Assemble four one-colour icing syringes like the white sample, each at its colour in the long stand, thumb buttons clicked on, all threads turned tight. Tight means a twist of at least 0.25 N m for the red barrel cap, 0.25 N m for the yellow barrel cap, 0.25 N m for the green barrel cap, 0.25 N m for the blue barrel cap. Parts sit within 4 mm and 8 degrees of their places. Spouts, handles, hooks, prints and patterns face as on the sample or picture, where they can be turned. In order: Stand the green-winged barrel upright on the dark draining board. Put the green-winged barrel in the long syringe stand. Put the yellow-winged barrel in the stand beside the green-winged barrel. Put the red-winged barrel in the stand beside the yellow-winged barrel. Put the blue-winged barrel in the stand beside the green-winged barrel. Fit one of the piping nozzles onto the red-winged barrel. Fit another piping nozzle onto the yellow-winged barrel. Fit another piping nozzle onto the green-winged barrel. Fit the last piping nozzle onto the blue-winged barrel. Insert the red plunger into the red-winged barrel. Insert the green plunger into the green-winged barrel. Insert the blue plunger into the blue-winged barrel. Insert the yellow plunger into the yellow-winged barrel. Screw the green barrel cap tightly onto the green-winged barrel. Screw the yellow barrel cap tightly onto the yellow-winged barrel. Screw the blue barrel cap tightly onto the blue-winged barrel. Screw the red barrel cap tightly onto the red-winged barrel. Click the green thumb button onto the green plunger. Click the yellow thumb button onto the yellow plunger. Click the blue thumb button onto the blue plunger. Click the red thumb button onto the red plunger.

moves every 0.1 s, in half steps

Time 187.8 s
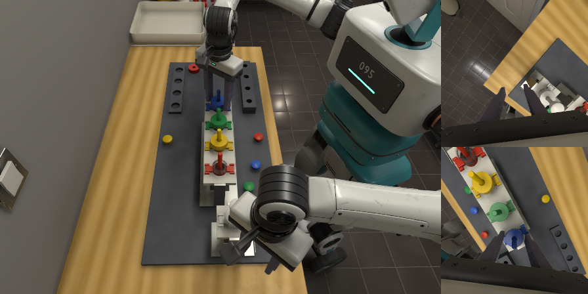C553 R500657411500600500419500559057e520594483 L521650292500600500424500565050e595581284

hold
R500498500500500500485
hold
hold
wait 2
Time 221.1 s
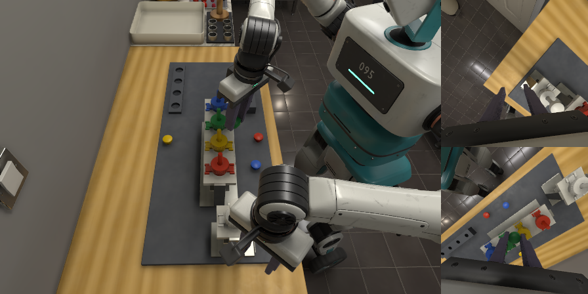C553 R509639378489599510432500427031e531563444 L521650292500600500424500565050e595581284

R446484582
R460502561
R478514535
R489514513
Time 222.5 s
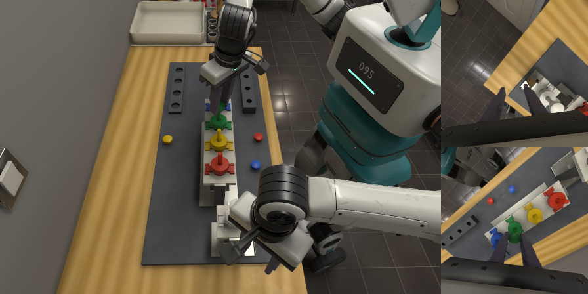C553 R500643392489599511432500427031e528565456 L521650292500600500424500565050e595581284

R500526500e498502496
R500532500
R500542500
R498544500
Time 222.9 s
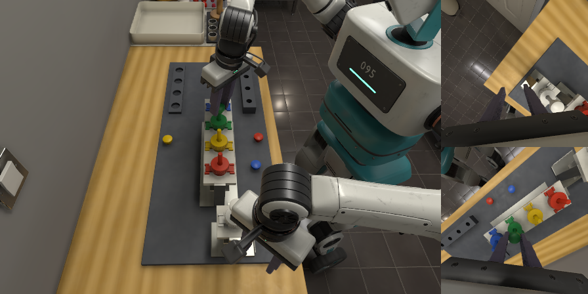C553 R501644392488599510431499427031e528565456 L522649292500600500424500565050e595581284

R498542500
R498524502
R498506502
R498500500
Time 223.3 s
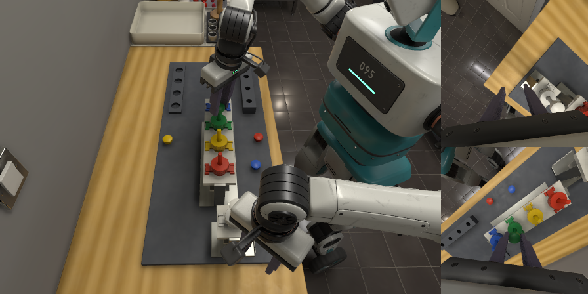C553 R500644392489599511432500427031e528565456 L521650292500600500424500565050e595581284

R500498500500500500514
hold
hold
hold
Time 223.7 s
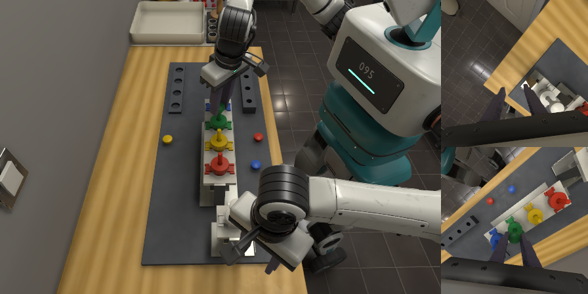C553 R500644392489599511432500427031e528565456 L521650292500600500424500565050e595581284

hold
hold
hold
hold
R498480500
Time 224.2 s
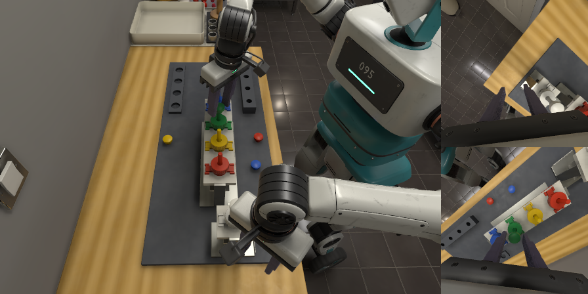C553 R500643392489599511431500427045e528565456 L521650292500600500424500565050e595581284

R492462501500500500504
R462464506498500496500
R433480513495500494500
R421516516493500495500
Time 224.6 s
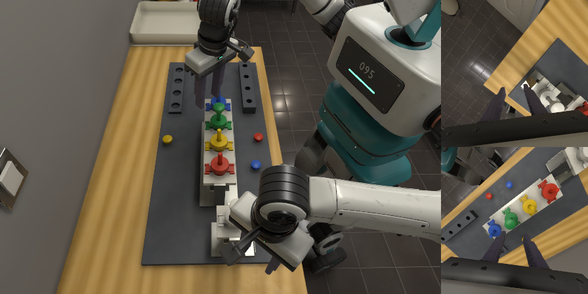C553 R490637393492599508432500427049e528566456 L521650292500600500424500565050e595581284

R425550516493500495500
R435572513496500496500
R441582512496500496500
R445584512
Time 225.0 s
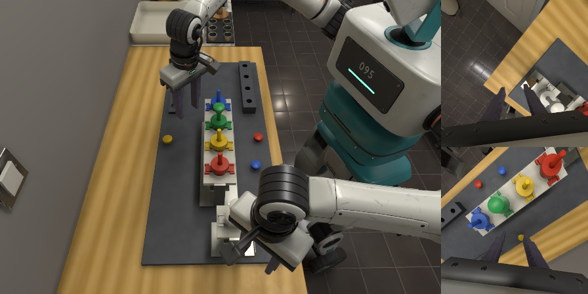C553 R476653397496600505432501427049e521577456 L521650292500600500424500565050e595581284

R443582512496500498500
R445582510496500496500
R445584510496500496500
R445582510496500498500
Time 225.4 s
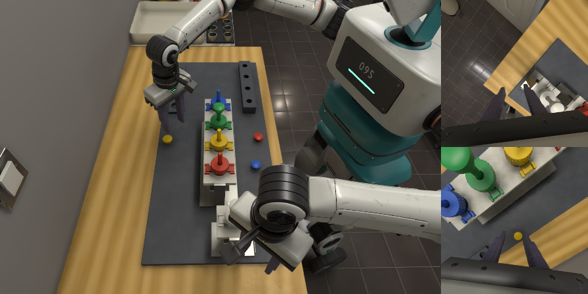C553 R464672399499600502432501427049e516590452 L521650292500600500424500565050e595581284

R449576509496500498500
R466560506
R484544502
R492522501
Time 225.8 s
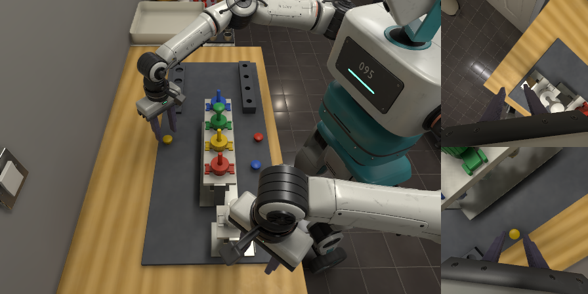C553 R458684400500600500431500427049e514601448 L521650292500600500424500565050e595581284

R498508500
hold
hold
hold
R500514500
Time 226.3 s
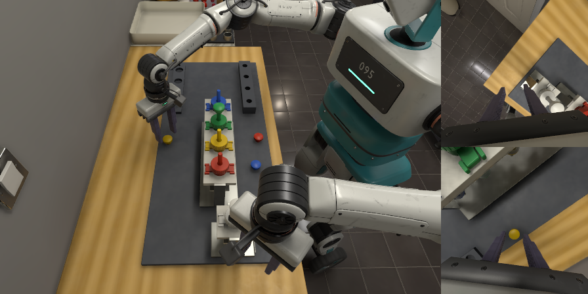C553 R458684400500600500432500427049e514601448 L521650292500600500424500565050e595581284

R500528500
R500534498
R500530500
R500516500
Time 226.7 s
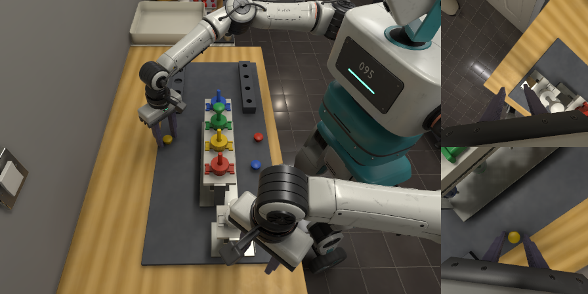C553 R458690400500600500432500427049e514605447 L521650292500600500424500565050e595581284

R500506500
hold
R500500500500500500472
R500500500
hold
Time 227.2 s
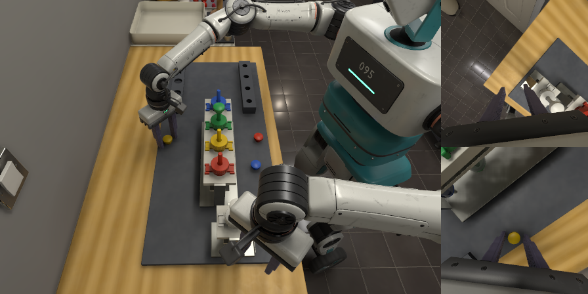C553 R458691400500600500431500427049e513605447 L521650292500600500424500565050e595581284

hold
hold
hold
hold
hold
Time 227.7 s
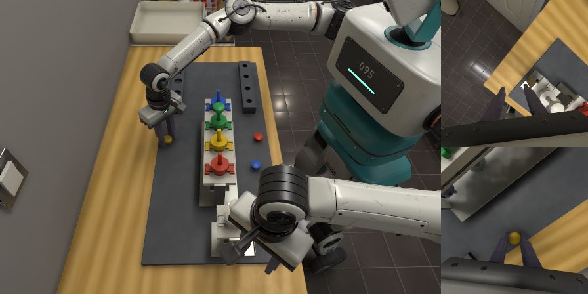C553 R458691400500600500431500427031e513605447 L521650292500600500424500565050e595581284

R504478498
R509454493
R526434483e507448509
R545422471
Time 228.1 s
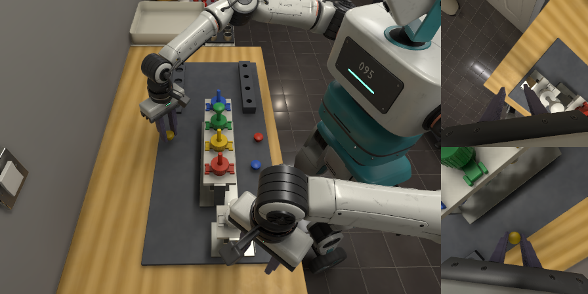C553 R462680397499600500432499427031e514599448 L521650292500600500424500565050e595581284

R555416466
R556416464
R556416464
R556416464
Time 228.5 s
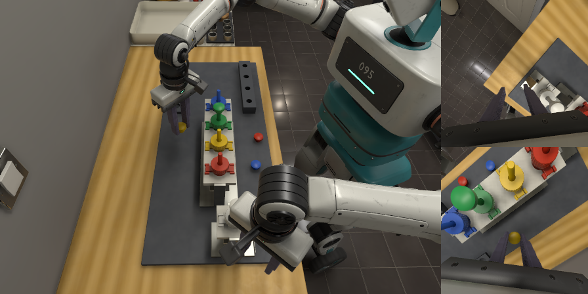C553 R474662390499600500431500427031e517586450 L521650292500600500424500565050e595581284

R556416464
R556418464
R558420462
R562424459
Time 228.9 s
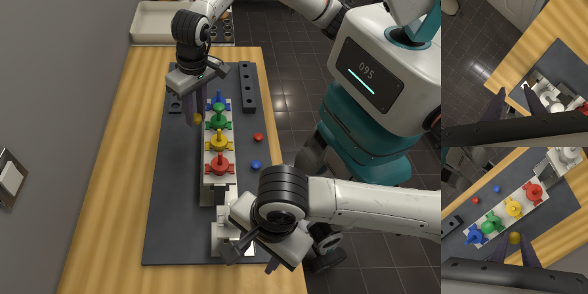C553 R487643381499600500431500427031e522575448 L521650292500600500424500565050e595581284

R568442455
R571466452
R554498464e514482480
R532518479
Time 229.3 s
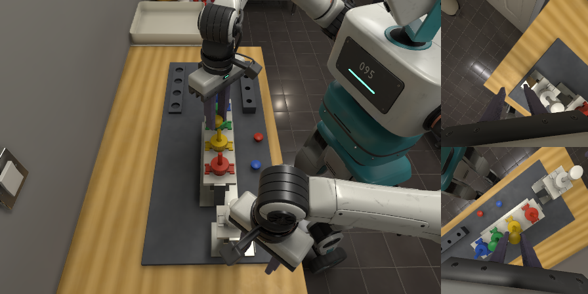C553 R500638373499600501431500427031e527569443 L521650292500600500424500565050e595581284

R513518493
R504508498
hold
hold
hold
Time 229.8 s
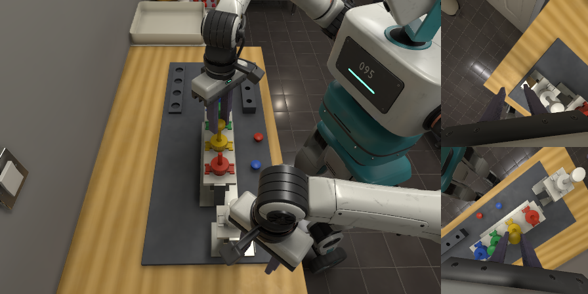C553 R501640372500600500431500427031e526569442 L521650292500600500424500565050e595581284

R500508500
R500514500
R500518500
R500518500
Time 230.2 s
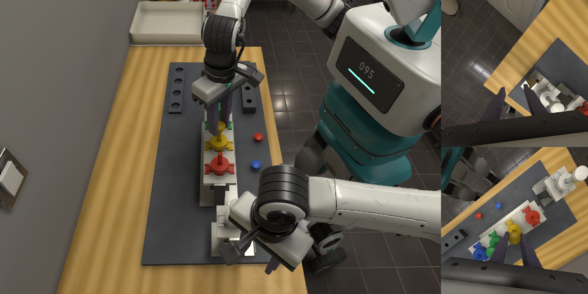C553 R501643372500600500431500427031e526570442 L521650292500600500424500565050e595581284

R500522500
R500526500
R500534500
R500542500
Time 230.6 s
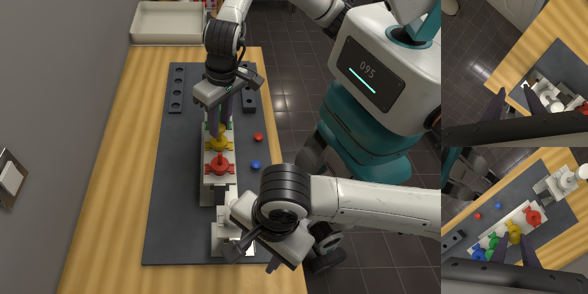C553 R501644372499600500431499427031e525571442 L521649292500600500424500565050e595581284

R498546500
R498542500
R498526500
R498508500
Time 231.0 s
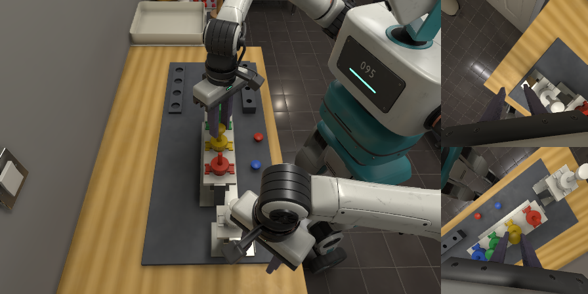C553 R501644372499600500431499427031e525571443 L521650292500600500424500565050e595581284

R498502500
R500500498500500500514
hold
R500500500
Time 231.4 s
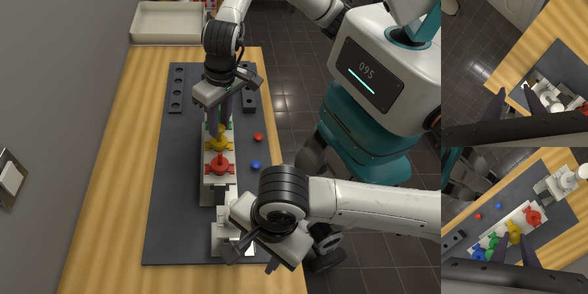C553 R501644372500600501431500427031e525571442 L521650292500600500424500565050e595581284

hold
hold
hold
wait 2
R502478500
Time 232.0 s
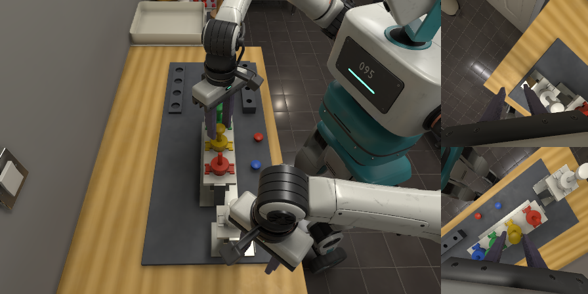C553 R501644372500600500431500427045e525571443 L521650292500600500424500565050e595581284

R510458501500498500504
R543462505500488500500
R575484510500480500500
R579524510500480500500
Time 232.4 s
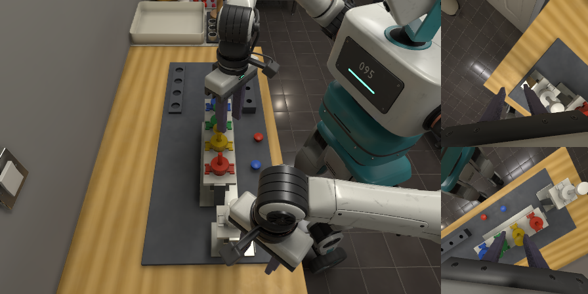C553 R510638373499600500438500422049e528566446 L521650292500600500424500565050e595581284

R567564509500484498500
R555590506500486498500
R545598505500488498500e489518493
R539600504500490498500e488522485
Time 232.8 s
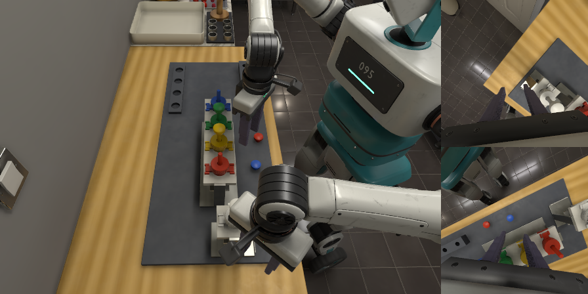C553 R522655375500600500447500415049e526569447 L521650292500600500424500565050e595581284

R535600504500492500500e484530482
R530600503500492500500e484534478
R526596503500494500500
R518576502500496500500
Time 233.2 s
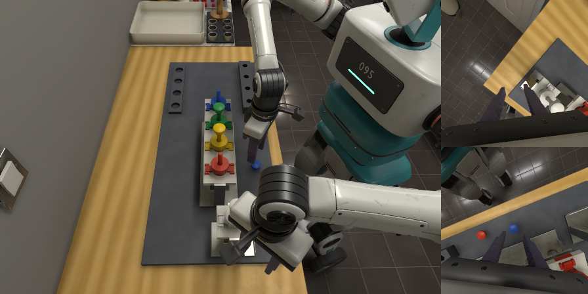C553 R529677375500600500451500413049e523576442 L521650292500600500424500565050e595581284

R508550501
R502526502
hold
R500500500
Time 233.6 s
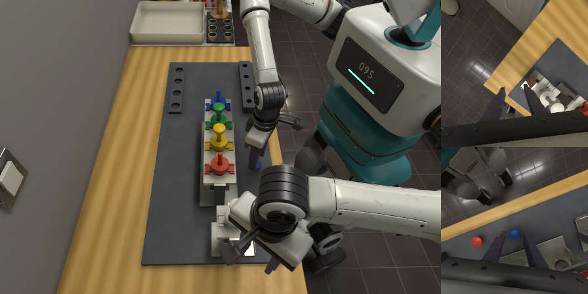C553 R530684376500600500452500412049e522579440 L521650292500600500424500565050e595581284

R500500498
hold
hold
hold
R500514500
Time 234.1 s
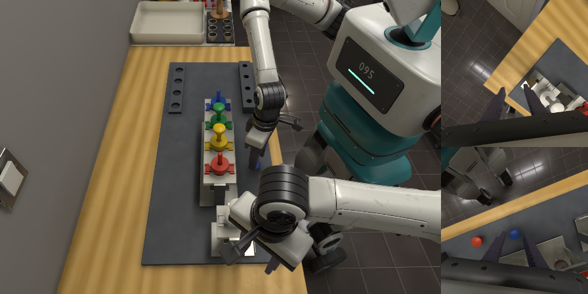C553 R530684375500600500452500412049e522579440 L521650292500600500424500565050e595581284

R500528500
R500534500
R500530500
R500518500
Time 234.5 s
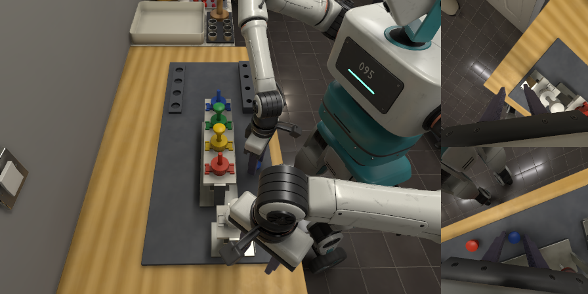C553 R531691375500600500452500412049e521582438 L521650292500600500424500565050e595581284

hold
hold
R500500500500498500472
hold
hold
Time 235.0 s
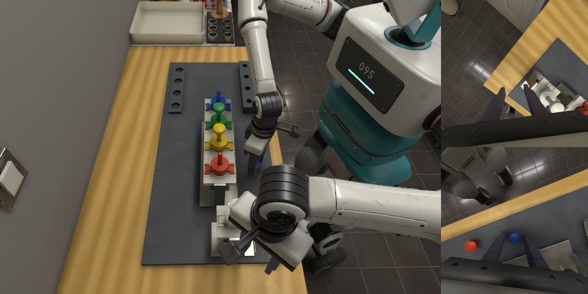C553 R530691375500600500453500412049e521583437 L521650292500600500424500565050e595581284

hold
hold
hold
hold
hold
